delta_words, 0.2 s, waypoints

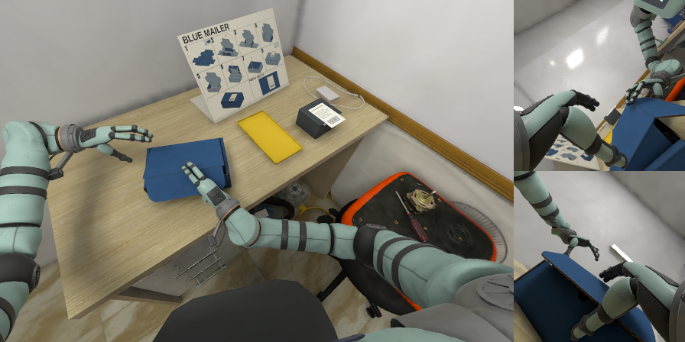R -156 487 297, -63 45 64, -31 -90 32, 81, tips 13 -11 103, 18 89 104, 3 90 105. L -291 413 343, 66 74 16, -72 68 -17, 81, tips 13 11 103, 18 -89 104, 4 -90 105. Base. Head -12 47. Camera 572, 3 83 56, 100 -3 0

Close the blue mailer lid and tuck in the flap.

R left 4 up 18 away 8t500500500i500500500m500500500 L right 0t500500500i500501500m499500501 B500500500
